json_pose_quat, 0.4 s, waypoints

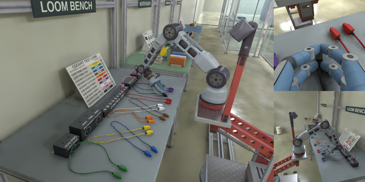R 633 -66 28, -76 30 -57, 37 93 0, 0, tips 18 -4 147, 18 6 147, -18 8 147, -18 -9 147. Base. Camera 420 1260 679, 28 -86 -44, -94 -33 4
{"arm": {"position": [0.633, -0.066, 0.028], "rotation": [0.454, -0.165, -0.871, -0.088], "gripper": 0.000, "thumb": [0.018, -0.004, 0.147], "index": [0.018, 0.006, 0.147], "middle": [-0.018, 0.008, 0.147], "ring": [-0.018, -0.009, 0.147]}, "base": [0.000, 0.000, 0.000]}

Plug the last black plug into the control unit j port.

{"arm": {"position": [0.636, -0.067, 0.046], "thumb": [0.018, 0.009, 0.141], "index": [0.018, -0.013, 0.138], "middle": [-0.018, -0.010, 0.138], "ring": [-0.018, 0.009, 0.138]}}
